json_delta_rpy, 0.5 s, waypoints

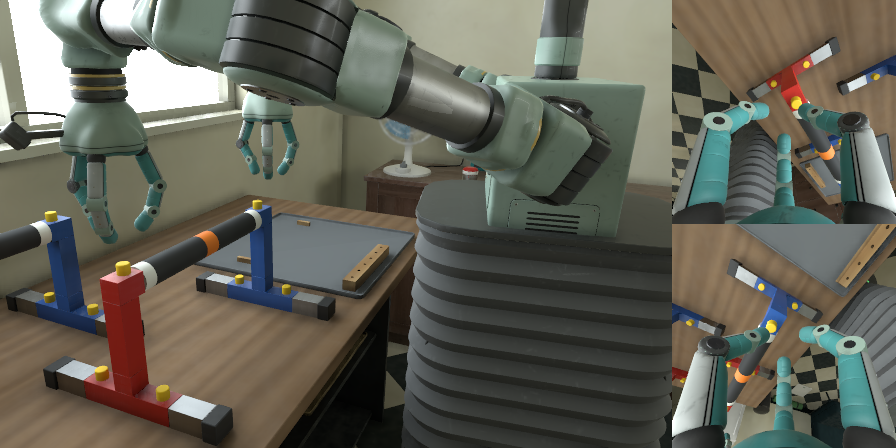R 504 -2 1079, 0 3 -100, -99 15 1, 39, tips 0 -27 146, 25 14 147, -23 14 147. L 556 364 1080, 0 0 -100, 99 -14 0, 40, tips 0 27 147, 24 -14 147, -25 -15 147. Base. Camera 147 863 1280, 24 -92 -32, -97 -26 2

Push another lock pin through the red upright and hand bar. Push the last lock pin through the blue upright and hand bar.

{"right": {"position": {"x": -27.2, "y": -19.9, "z": 37.6}, "rotation": {"roll": -0.1, "pitch": 0.2, "yaw": 0.0}, "thumb": {"thumb_x": 0.0, "thumb_y": 0.5, "thumb_z": -0.2}, "index": {"index_x": -0.2, "index_y": -0.1, "index_z": 0.1}, "middle": {"middle_x": -0.4, "middle_y": 0.1, "middle_z": 0.1}}, "left": {"position": {"x": -20.3, "y": 26.9, "z": 37.0}, "rotation": {"roll": 0.0, "pitch": 0.2, "yaw": 0.0}, "thumb": {"thumb_x": 0.0, "thumb_y": 0.5, "thumb_z": 0.0}, "index": {"index_x": -0.2, "index_y": -0.1, "index_z": 0.1}, "middle": {"middle_x": 0.7, "middle_y": 0.5, "middle_z": -0.1}}, "base": {"forward": 0.1, "left": 0.0, "turn_left": 0.0}}
